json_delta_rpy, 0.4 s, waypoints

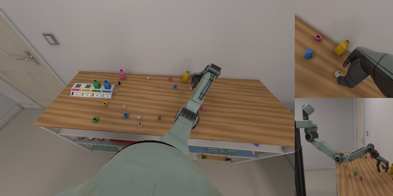R 770 -338 53, 0 0 -100, 100 -9 0, 23, tips 20 27 149, 20 86 150, 8 53 90, -13 48 80. Base. Head 5 50. Camera 107 6 638, 64 5 -77, 8 -100 0

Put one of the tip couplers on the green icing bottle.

{"arm": {"position": {"x": -0.3, "y": 1.1, "z": -25.7}, "grip": 0.12, "thumb": {"thumb_x": 0.1, "thumb_y": 7.1, "thumb_z": 0.0}, "index": {"index_x": 0.2, "index_y": -5.9, "index_z": 0.1}, "middle": {"middle_x": -0.1, "middle_y": 0.0, "middle_z": 0.1}, "ring": {"ring_x": 0.0, "ring_y": 0.0, "ring_z": 0.6}}, "head": {"pan": 0.1, "tilt": 0.0}}
